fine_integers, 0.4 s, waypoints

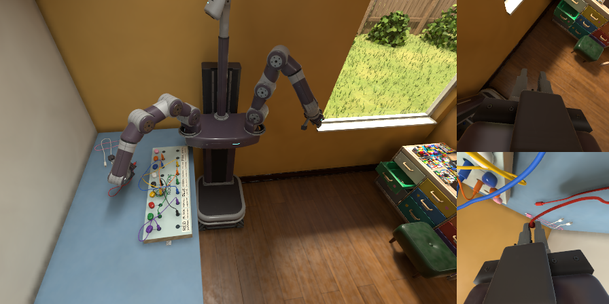R 222 -513 112, -81 -6 -58, 43 -74 -52, 11. L 113 529 282, -30 55 -78, 87 50 1, 25. Base. Camera 1066 -114 1043, -70 11 -70, 10 99 5
22227,-51257,11156,-23862,-9662,12599,1128,11252,52926,28155,-12593,-21900,-4589,2484,0,0,0

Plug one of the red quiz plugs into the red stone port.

27322,-48943,13723,-19950,-17530,12609,31,11252,52968,28124,-12601,-21921,-4579,2484,1,0,-1
